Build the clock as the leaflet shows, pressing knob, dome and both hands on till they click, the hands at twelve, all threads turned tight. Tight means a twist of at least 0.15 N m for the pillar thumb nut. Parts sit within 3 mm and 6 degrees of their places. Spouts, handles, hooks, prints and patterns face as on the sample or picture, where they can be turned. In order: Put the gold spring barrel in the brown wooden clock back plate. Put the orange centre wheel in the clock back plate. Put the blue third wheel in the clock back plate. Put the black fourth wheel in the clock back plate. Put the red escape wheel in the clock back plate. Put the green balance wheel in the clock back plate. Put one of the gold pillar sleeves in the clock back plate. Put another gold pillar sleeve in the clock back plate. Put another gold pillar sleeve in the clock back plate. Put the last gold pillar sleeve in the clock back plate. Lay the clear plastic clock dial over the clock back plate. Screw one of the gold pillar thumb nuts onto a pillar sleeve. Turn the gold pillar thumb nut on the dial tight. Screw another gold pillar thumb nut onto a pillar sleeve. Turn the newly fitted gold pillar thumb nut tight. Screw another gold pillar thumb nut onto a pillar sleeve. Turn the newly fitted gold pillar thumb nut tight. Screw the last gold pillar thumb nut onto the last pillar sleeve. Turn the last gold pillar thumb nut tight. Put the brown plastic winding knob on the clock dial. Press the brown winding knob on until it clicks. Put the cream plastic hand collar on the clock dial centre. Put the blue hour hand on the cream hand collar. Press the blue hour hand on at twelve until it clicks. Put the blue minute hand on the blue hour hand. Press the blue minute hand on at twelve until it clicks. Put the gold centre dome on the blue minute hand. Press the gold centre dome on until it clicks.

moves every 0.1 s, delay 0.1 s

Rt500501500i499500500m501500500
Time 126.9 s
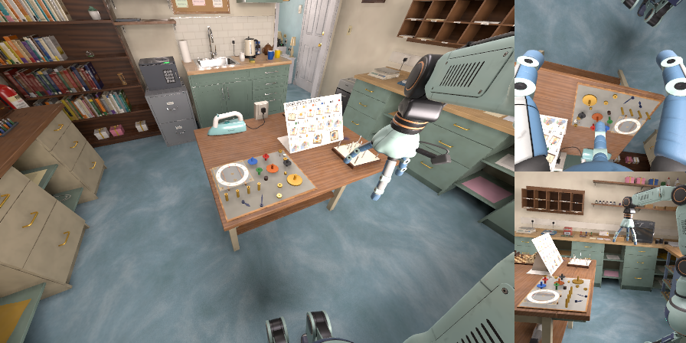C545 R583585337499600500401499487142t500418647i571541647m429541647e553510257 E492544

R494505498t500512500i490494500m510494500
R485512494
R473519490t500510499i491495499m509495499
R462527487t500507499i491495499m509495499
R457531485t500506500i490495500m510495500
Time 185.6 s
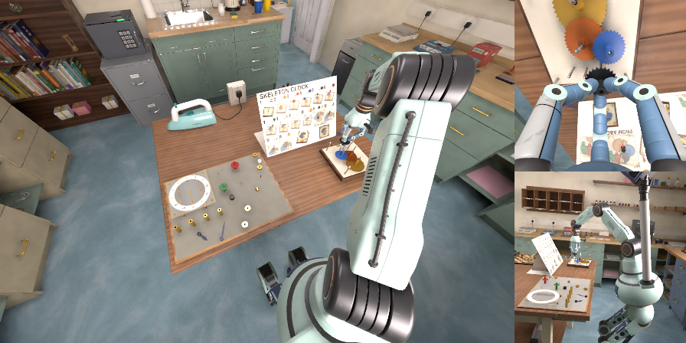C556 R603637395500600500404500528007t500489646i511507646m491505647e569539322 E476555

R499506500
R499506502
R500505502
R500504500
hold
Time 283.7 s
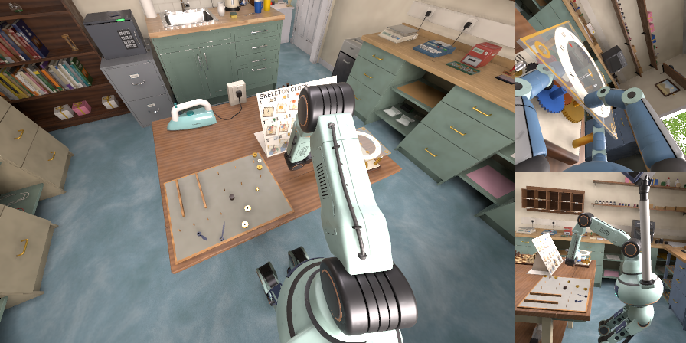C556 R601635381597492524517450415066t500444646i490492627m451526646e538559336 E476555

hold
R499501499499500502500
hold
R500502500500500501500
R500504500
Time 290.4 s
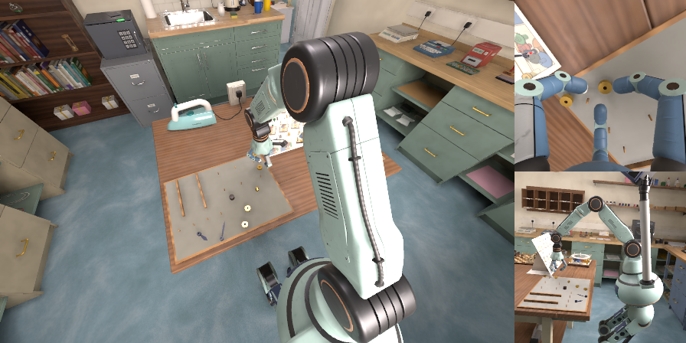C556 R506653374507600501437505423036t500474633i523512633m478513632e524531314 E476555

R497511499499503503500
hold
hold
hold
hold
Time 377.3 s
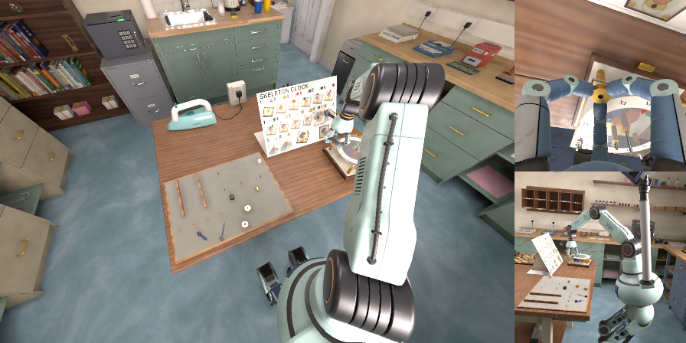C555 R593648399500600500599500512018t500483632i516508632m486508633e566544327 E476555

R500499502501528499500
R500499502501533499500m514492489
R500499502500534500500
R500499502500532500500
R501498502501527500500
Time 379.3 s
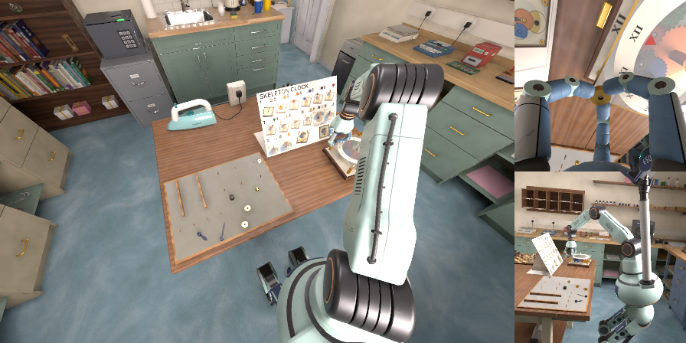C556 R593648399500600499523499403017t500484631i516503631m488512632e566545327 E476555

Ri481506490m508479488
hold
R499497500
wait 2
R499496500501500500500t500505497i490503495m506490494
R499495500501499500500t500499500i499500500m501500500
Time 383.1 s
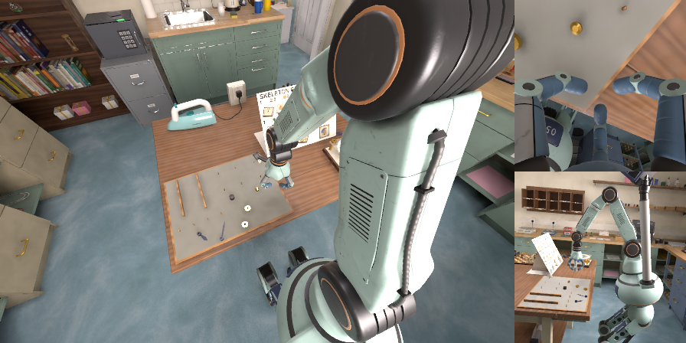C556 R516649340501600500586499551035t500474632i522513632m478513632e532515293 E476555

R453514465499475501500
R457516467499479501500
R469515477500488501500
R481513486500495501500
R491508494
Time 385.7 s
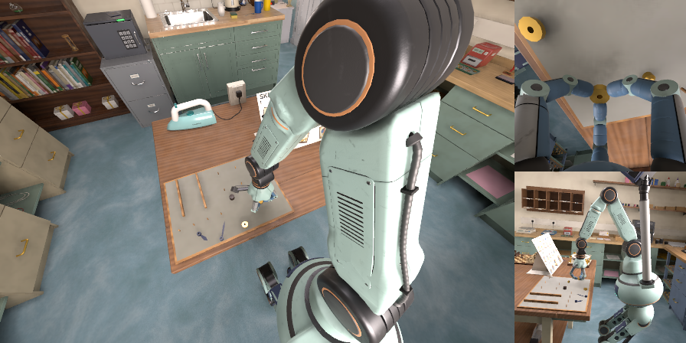C556 R506656327499600500536500593020t500482632i516509632m484509632e525516293 E476555

R561488523500469499500
R563488523500466499500
R562489523500464499500m506496496
R562490522500463498500i493497496
R562491522500462498500
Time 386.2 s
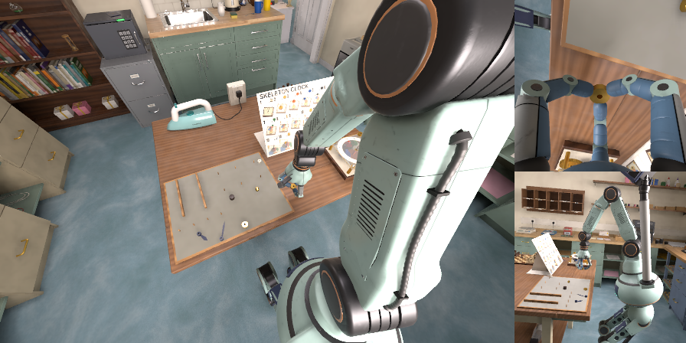C556 R540649338499600500476500597019t500482632i516508632m485509632e539513292 E476555

R563492523500460499500
R563492524500459499500
R562492523500460499500
R563493523500459499500
R563494523500460498500
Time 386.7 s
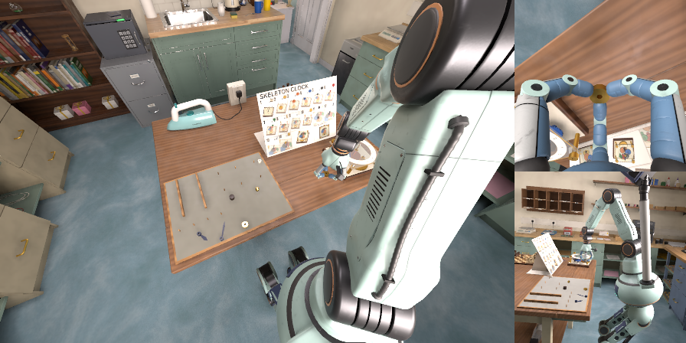C556 R574644350499600500416499554019t500482632i515508632m485508632e551515297 E476555

R563494524500462498500
R562494524500464499500
R564495524500464499500
R564496523500467499500
R563497523500470499500
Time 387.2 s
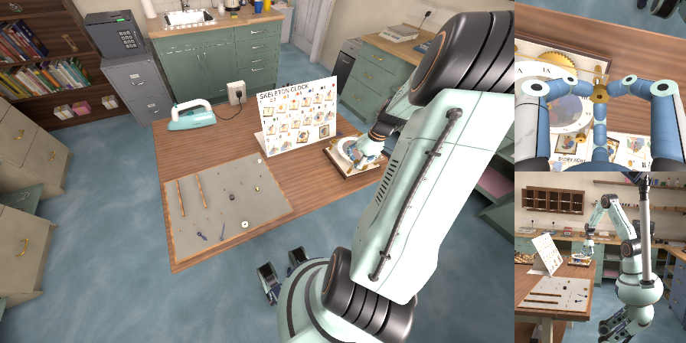C556 R608641363499600500401499488019t500482632i515508632m485508632e567523306 E476555

R564498524500472499500
R559501523500477499500
R548507518500485500500
R535512513501491500500
R518510507501496499500
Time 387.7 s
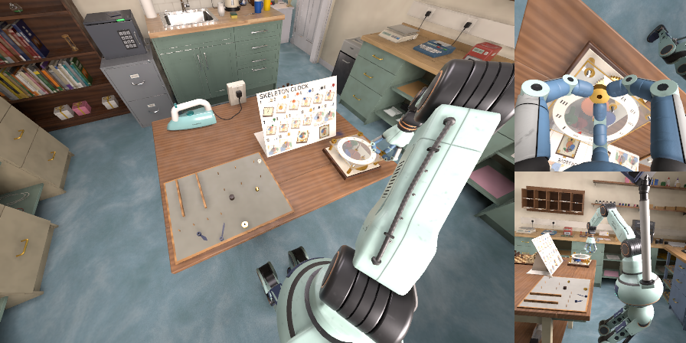C556 R638642373499600499414499449019t500482632i515508632m485508632e586539315 E476555

hold
hold
hold
R500500500
hold
R500499500
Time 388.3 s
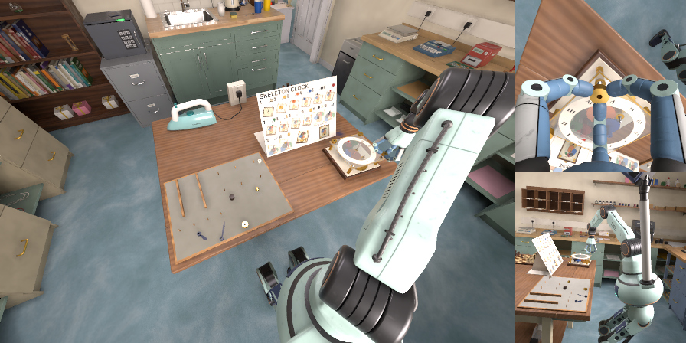C556 R641643375500600500415500448019t500482632i515508632m485508632e589543317 E476555

hold
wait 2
R501500500
R502501499
R500503500
R498505501
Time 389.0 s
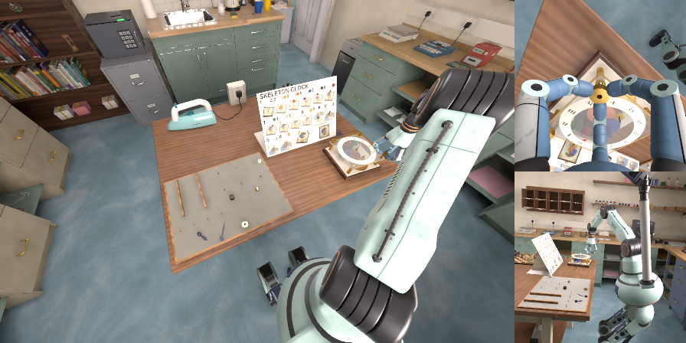C556 R642643374500600500415500448019t500482632i515508632m485508632e589543316 E476555

R498505501
R500504500
hold
hold
R500500500
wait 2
R500502500
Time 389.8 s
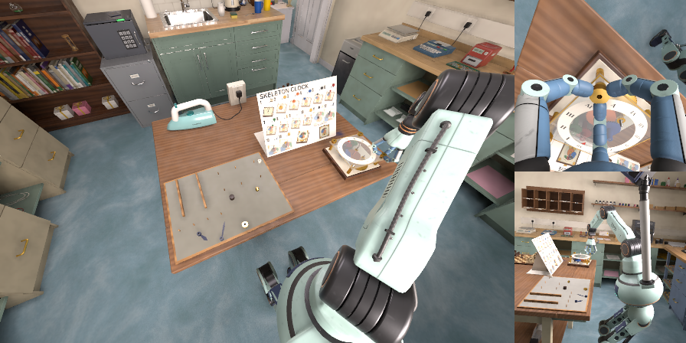C556 R641645375500600500415500448019t500482632i515508632m485508632e589544317 E476555

R500504501
hold
hold
hold
R500500500500510500500
R500500500500522500500
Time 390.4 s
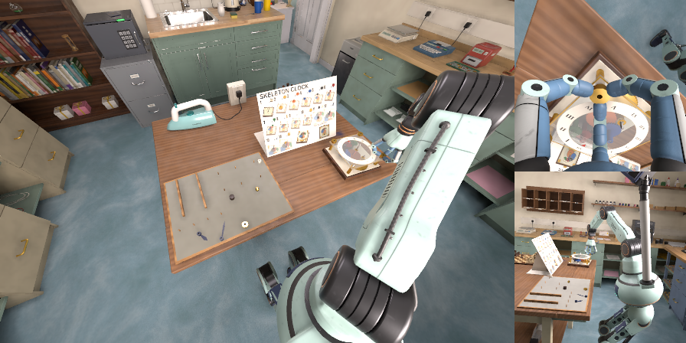C555 R641646375500600500415500448019t500482632i515508632m485508632e589544317 E476555

R500500501500537500500
R500500501500550500500
R501500501500556499500
R501500501500558499500
R500500501501557500500
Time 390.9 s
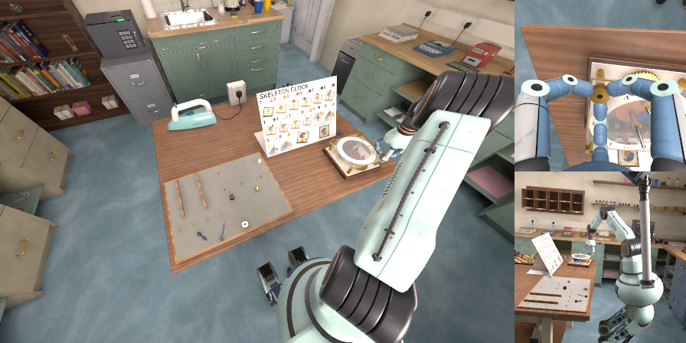C555 R641646375500600500402500519019t500482632i516508632m485509632e589544318 E476555

R500500500501557500500
R501500500500558500500
R500500500500558500500
R500500500500558499500
R500500500500557499500
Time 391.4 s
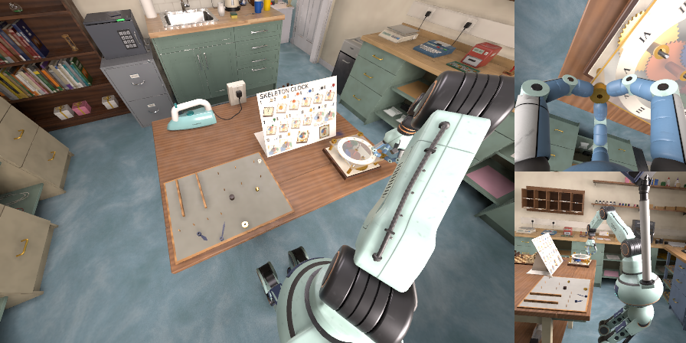C556 R641647375500600500471500596019t500482632i516508632m485509632e590544317 E476555

R500500500501557500500
R500500500501558500500
R500500500500558500500
R500500500500557500500
R500500500501556500500
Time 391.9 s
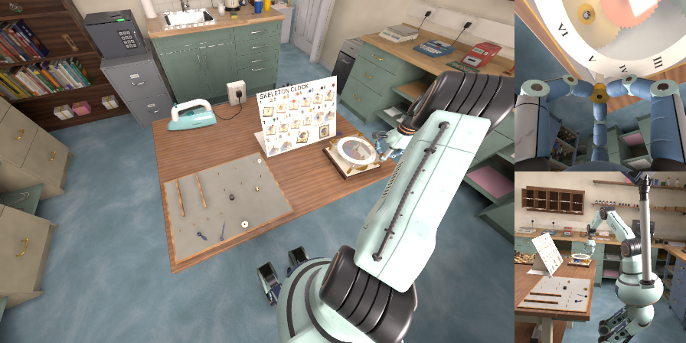C556 R641647375500600500571500571019t500482632i516508632m485509632e590545318 E476555

R500500500501557499500
R500500500500558499500
R499500500500556500500
R499500500501557500500
R500500500501558500500
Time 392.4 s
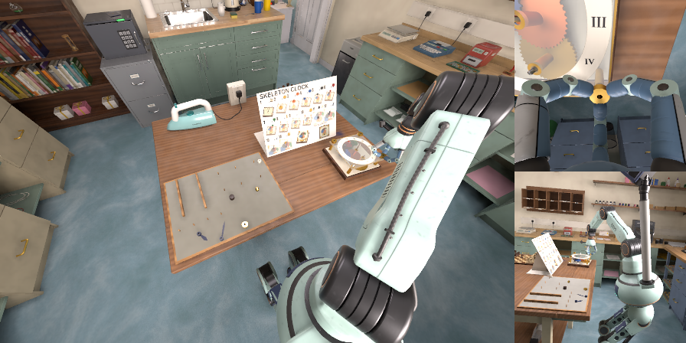C556 R641647375500600500596500472019t500482632i515508632m485509632e590545318 E476555

R500500500500557500500
R500500500500558499500
R499500501500557499500
R499500501500556500500
R500500501500556500500i494497497m506494496
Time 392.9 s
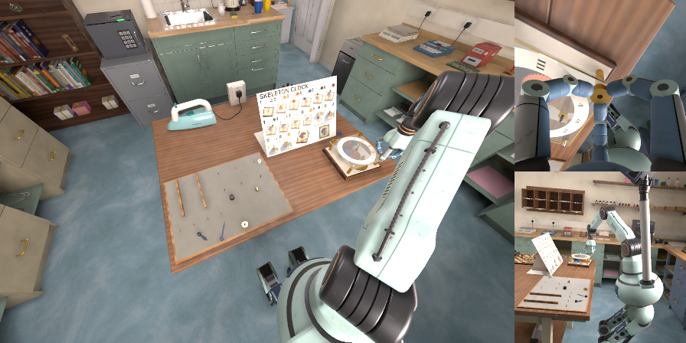C556 R641647375500600500519500402019t500482632i516508632m485509632e590544318 E476555

R500500501500554499500
R500500501500534499500
R500500501500512499500
R500500501500502500500
hold
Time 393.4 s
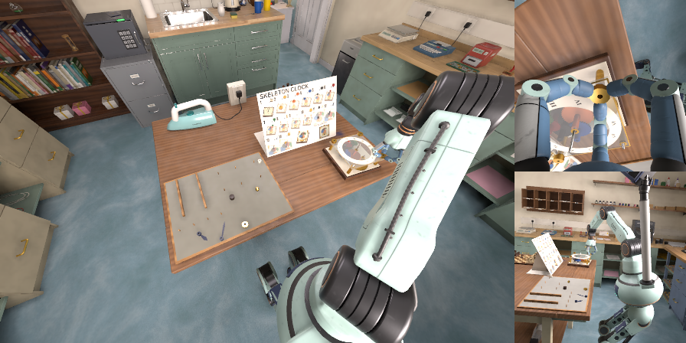C555 R641647375500600500450500414019t500482632i516508632m485509632e589544318 E476555

Rt500503498i495498497m504496497
R500500501500497500500t500501499i498499499m502499499
R500500501500491500500t500499500i501500500m499500500
R500500501500478500500t500497500i503501500m497502500
R500500500500464500500t500497500i503501500
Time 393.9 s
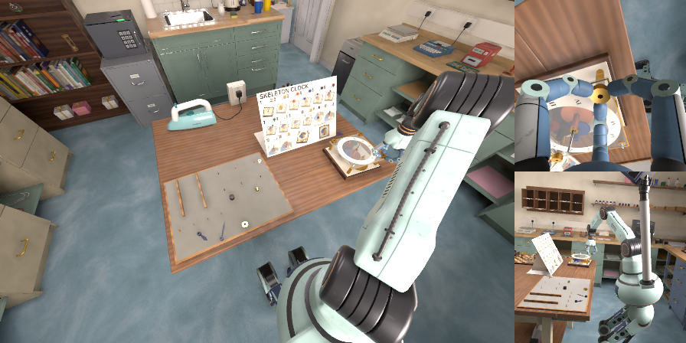C555 R641647375500600500454500411021t500482632i517509633m484509632e590545318 E476555

R500500500500453500500
R500500500500447500500i501501500m499501500
R500500500500445500500t500499501
R500500500499444500500i500501500m499500501
R500500500499445501500
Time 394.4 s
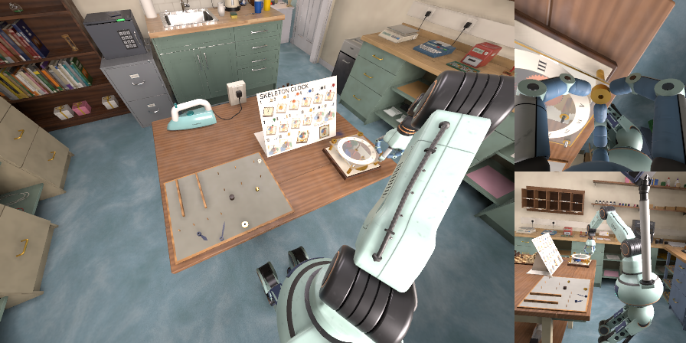C556 R641647375500600500538500408027t500479632i519510633m482511632e589544317 E476555

R500500500499444501500m499500500
R501500500500444500500
R500500500500444500500
R500500500500444501500
R500500500499444501500
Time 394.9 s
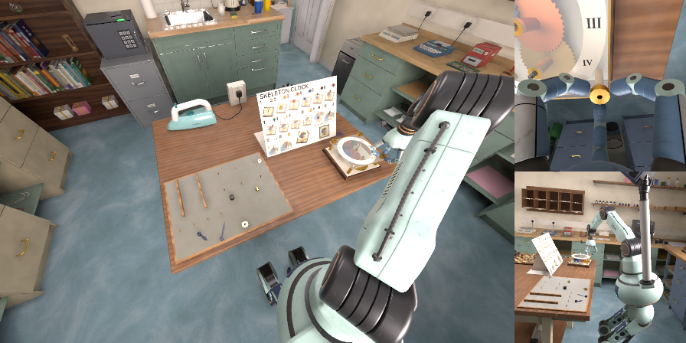C556 R641647375500600500599500487028t500478633i519511633m481511632e589544318 E476555

R500500500499444500500
R500500500500445500500
R500500500500445501500
R500500500499445501500
R500500500499444500500
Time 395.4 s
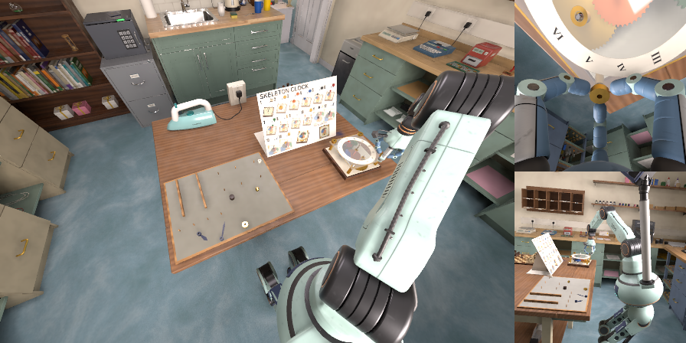C556 R641647375500600500561500579028t500478633i519511633m481511632e590545318 E476555

R500500500500444500500
R500500500500444501500
R500500500499444501500
R500500500500445500500
R500500500500444500500
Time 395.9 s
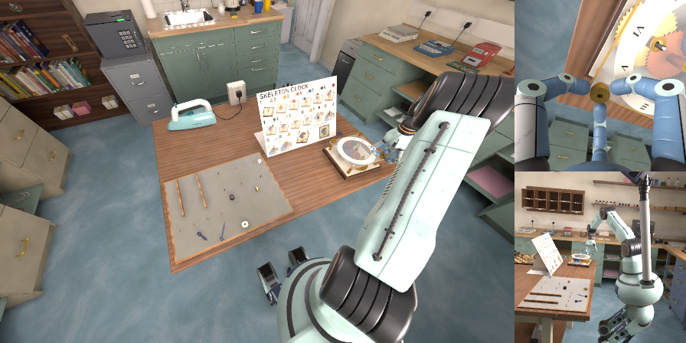C556 R641647375500600500461500592028t500478633i519511633m481511632e590545318 E476555

R500500499500443500500
R500500500500444500500
R500500500499444500500
R500500500499445500500
R500500500500444500500
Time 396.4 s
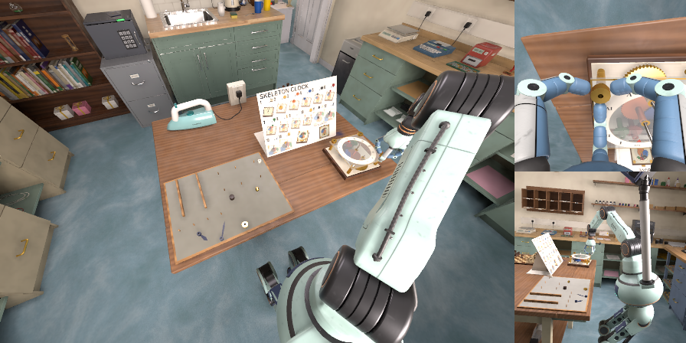C556 R641647375500600500401500512028t500478633i519511633m481511632e590544318 E476555

R500500500500449500500
R500500500500468500500
hold
hold
R500500500500500500500
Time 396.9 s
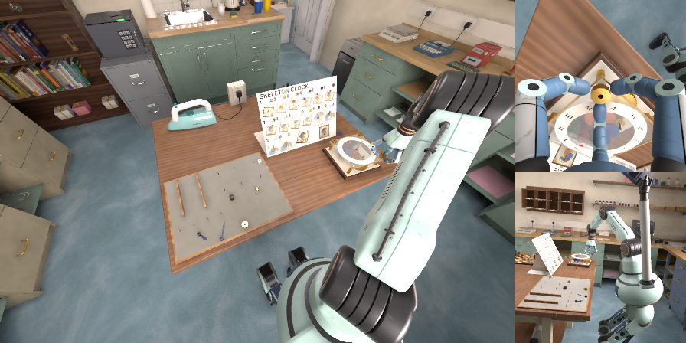C556 R641647375500600500417500444028t500478633i519511633m481511632e589544317 E476555

hold
Rt500505500i496498500m504498500
R500500500500502500500
R500500500500504500500t500505500i496498500m504498500
R500500500500508500500t500499500m504498500
R500500500500515500500t500500499i498499499m502499499
R500500500500532500500t500503497i495497496m504497497
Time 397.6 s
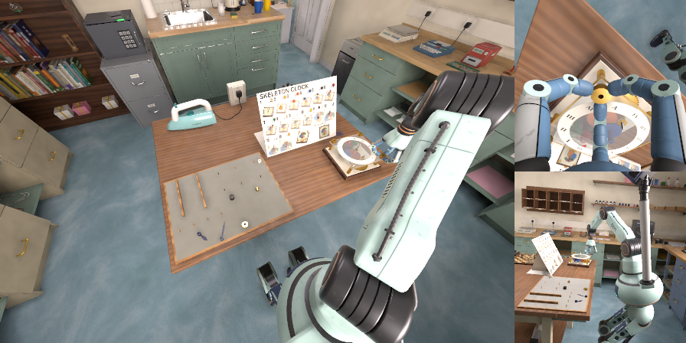C556 R641647375500600500414500450021t500482633i516509633m484509633e589544317 E476555

R500500500500548500500t500506497i492496495m506496496
R500500500500555500500m506496496
R500499500500558500500
R500499500501559499500i493498496
R500500501501558499500m505495496
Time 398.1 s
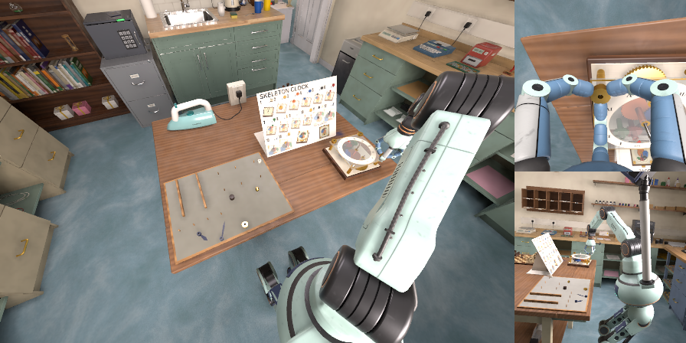C556 R641647375500600500405500533019t500482632i516508632m485509632e590545318 E476555

R500500501500558500500
R500500501500558500500
R500500501500558500500
R500499501501558500500
R500499500501559499500
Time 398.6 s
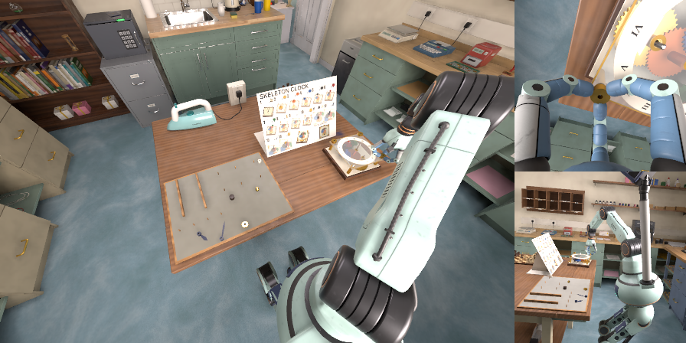C556 R641647375500600500485500599019t500482632i516508632m485509632e590545318 E476555

R500499500500558499500
R500500501500558500500
R500500501501558500500
R500499500501557500500
R500499500500559500500
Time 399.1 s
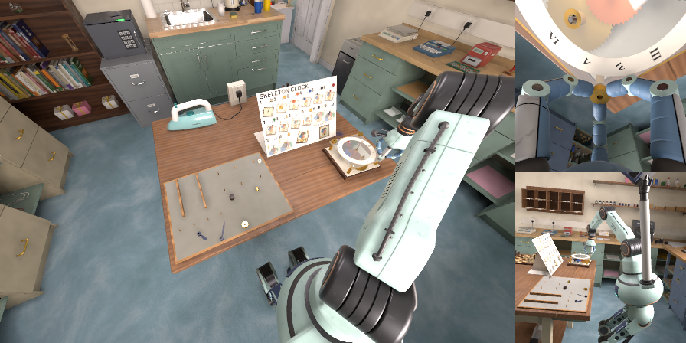C556 R641647375500600500581500558019t500482632i515508632m484508632e590545318 E476555

R500500500500558499500
R500500500500559499500
R500499500501559499500
R500499500501558499500
R500499500500557500500
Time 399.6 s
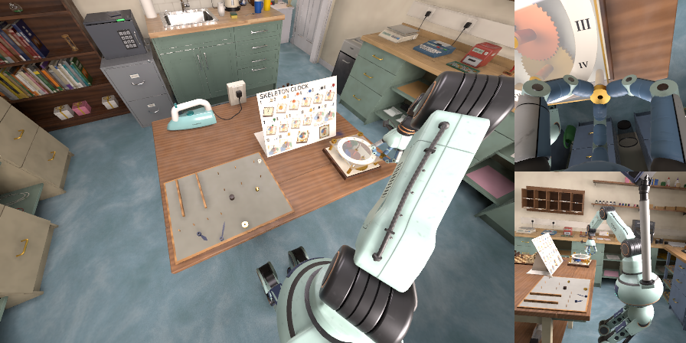C556 R641647375500600500588500453019t500482632i515508632m484509632e589545318 E476555

R500500500500558500500
R500500500501558499500
R500499500501559499500
R500499500500559500500
R500500500500553500500
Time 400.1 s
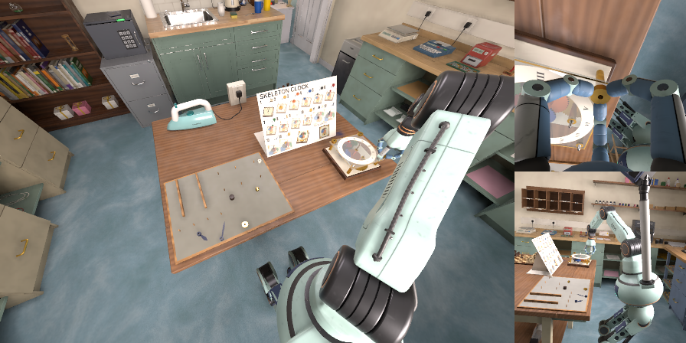C556 R641647375500600500499500400019t500482632i515508632m484509632e590544318 E476555

R500500500500534500500
hold
R499499500500502500500
hold
Rt500503498i495499497m505496496
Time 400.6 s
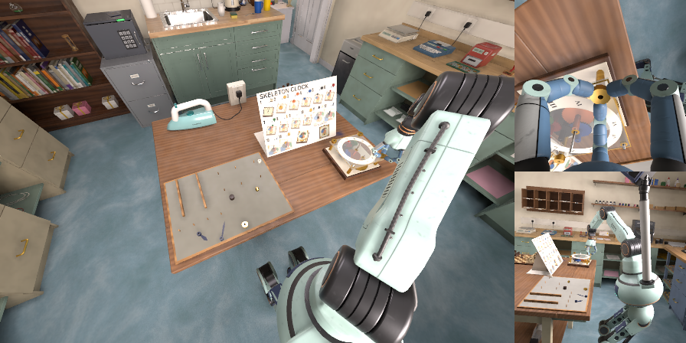C556 R641647375500600500449500414019t500482632i515508632m485509632e590545318 E476555

R500500500500497500500t500501499i498500499m502499499
R500500500500492500500t500499500i501501500m499501500
R500499500500479500500t500497500i503501500m497502500
R500499500500464500500t500496500i503501500m497502500
R500500500500453500500
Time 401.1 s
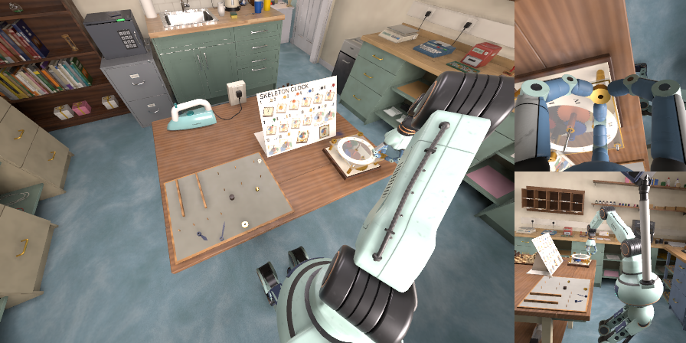C556 R641647375500600500463500407023t500481632i517510632m483510632e590545318 E476555

R500500500499448500500i501501500
R500500500499445500500i501501500
R500500500500445500500
R500500500500445501500
R500500500500445501500
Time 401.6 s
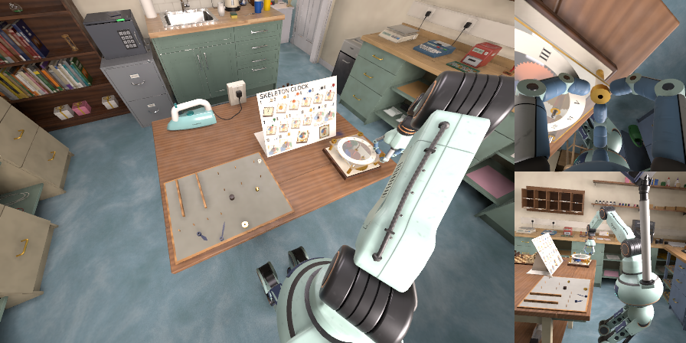C556 R641647375500600500557500418028t500478632i519511632m481511632e589544318 E476555

R500501500500444500500
R500500500499444500500
R500500500499444500500
R500500500500444501500
R500500500500444501500
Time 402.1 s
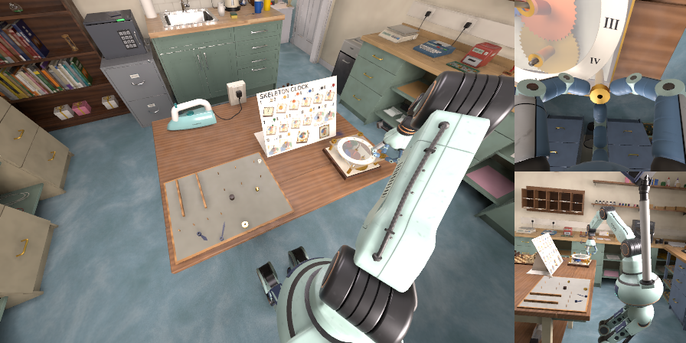C556 R641647375500600500600500508028t500478632i520511632m481511632e590545318 E476555

R500500500500444500500
R500500500499444500500
R500500500499445500500
R500500500500444501500
R500500500500445501500
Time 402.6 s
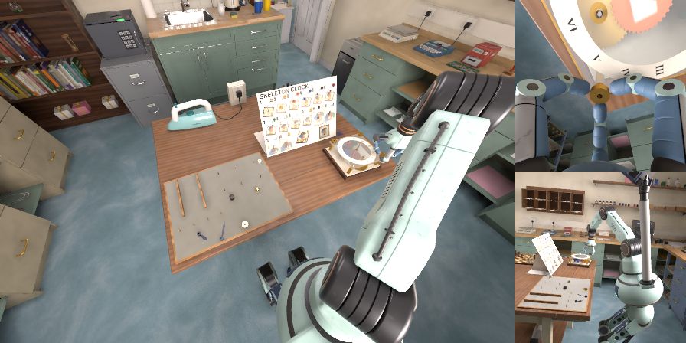C556 R641647375500600500543500590028t500478632i520511632m481511632e590545318 E476555

R500500500499444500500
R500500500499444500500
R500500500500444500500
R500500500500445500500
R500500500500445500500
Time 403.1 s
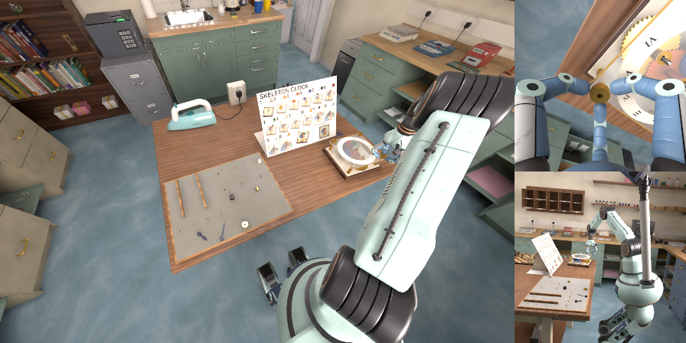C556 R641647375500600500443500582028t500478632i520511632m481511632e590545318 E476555

R500500500499445500500
R500500500499444500500
R500500500499444501500
R500500500500444501500
R500500500500447500500
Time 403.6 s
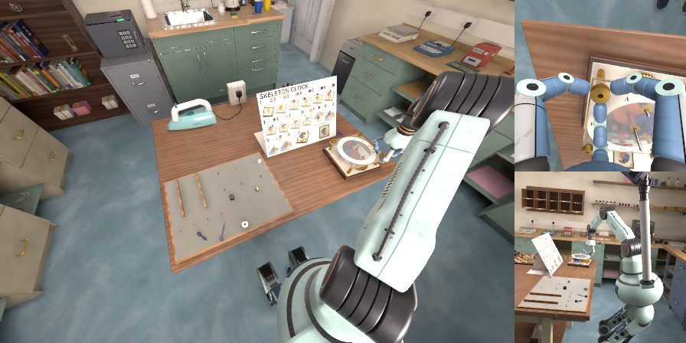C556 R641647375500600500400500492028t500478632i520511632m481511632e590545318 E476555

R500500500500468500500
R500500500500488500500
hold
hold
R500500500500502500500t500505500i496498500m504498500
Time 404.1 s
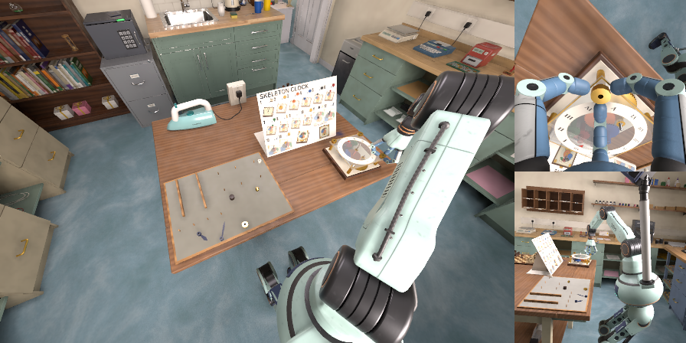C556 R641647375500600500417500444028t500478632i519511632m481511632e590545318 E476555

R500500500500504500500
R500500500500508500500t500505500i496498500m504498500
R500500500500515500500t500504500i496498500m499500500
R500500500500532500500t500500499i498499498m502498498
R500500500500549500500t500502498i495498497m505496497
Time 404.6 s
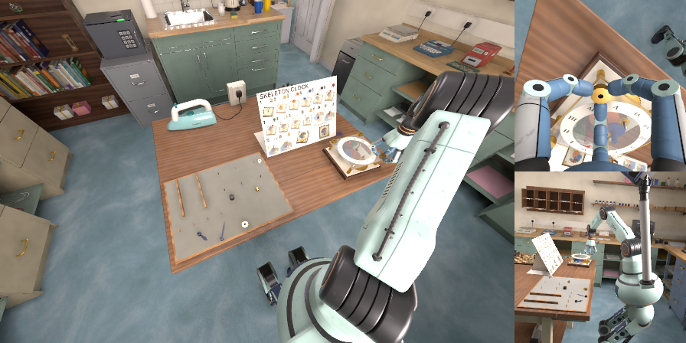C556 R641647375500600500410500456021t500482633i517509633m484510633e590545318 E476555

R499500500500556500500t500503497i493497495m507496496
R500500500501559499500t500504497m507496496
R500500500501559499500
R500499500500558500500i493497496m506497497
R500499500500559500500
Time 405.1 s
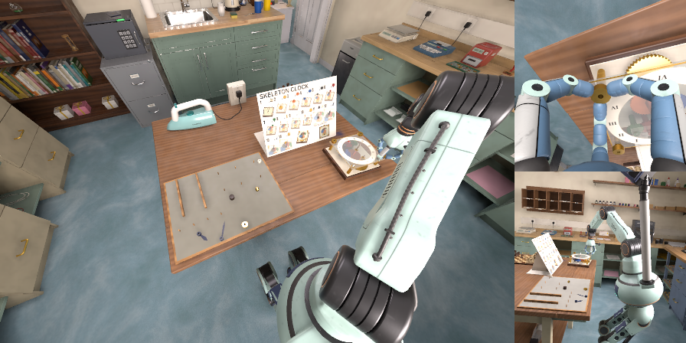C556 R641647375500600500415500553019t500482632i516508632m485508632e590544318 E476555

R500500500500557500500
R499499500501558500500
R499499500500558499500
R500500500500559499500
R500500501500558500500
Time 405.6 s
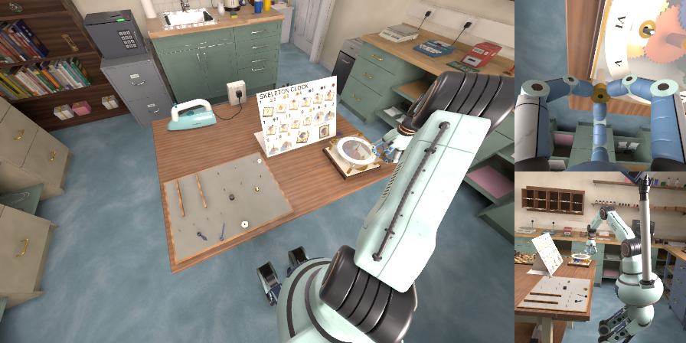C556 R641647375500600500508500600019t500482632i516508632m485508632e589545318 E476555

R500499501501558500500
R500500500501558499500
R499500500500558499500
R500499501500558500500
R500499501501558500500
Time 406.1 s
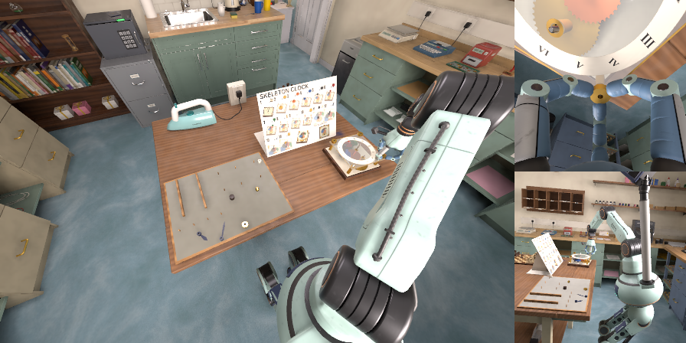C556 R641647375500600500593500538019t500482632i516508632m485508632e590545318 E476555

R500499501501557499500
R500500501500557499500
R500500501500558500500
R500499501501559500500
R500499500501558499500
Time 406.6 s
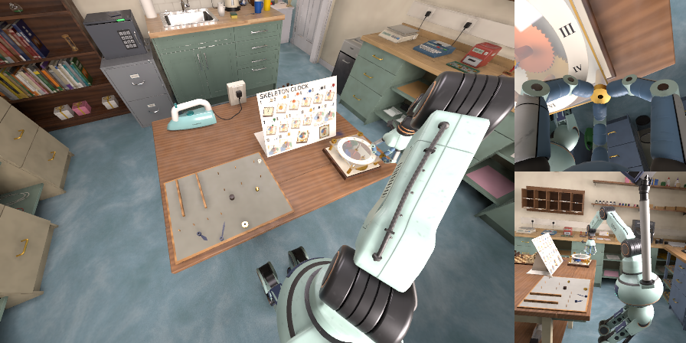C556 R641647375500600500576500435019t500482631i515508632m485508632e590545318 E476555

R500500500500557499500
R500500500500558500500
R500499500501557500500
R500499500501555499500
R500500500500534499500
